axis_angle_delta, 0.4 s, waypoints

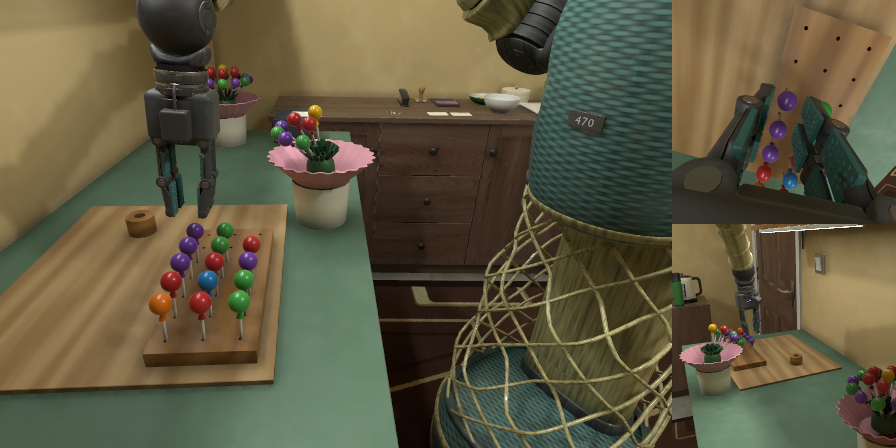R 814 -176 132, 8 0 -100, -89 46 -7, 30. Camera 917 392 380, -46 -76 -46, -86 51 2

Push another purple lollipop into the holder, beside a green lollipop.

position: -0.1 0.0 -3.8; rotation: 0.33 -0.93 0.15 0.8
